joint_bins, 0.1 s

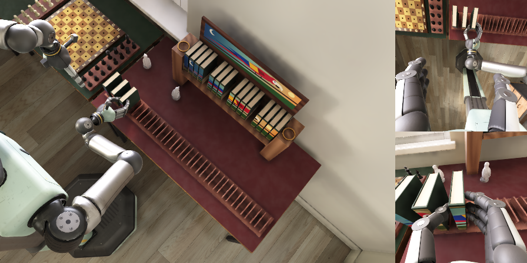R joints 58 -5 -124 80 65 -87 150, 555 121 123, 91 0 -42, 0 -100 -1, 24, tips 0 -25 145, 23 15 147, 0 16 146, -23 15 147. L joints 154 34 -123 114 -78 49 -110, 434 191 507, 0 0 -100, 0 -100 0, 126, tips 0 76 145, 23 -74 147, 0 -74 147, -23 -74 147. Torso joints 818. Base. Camera 302 -487 1552, 26 16 -95, 67 -74 6

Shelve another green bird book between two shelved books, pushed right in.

128 128 128 128 128 128 128 11 128 136 126 128 124 127 128 124 127 128 124 127 128 128 128 128 128 128 128 255 128 128 128 128 128 128 128 128 128 128 128 128 128 128 128 128
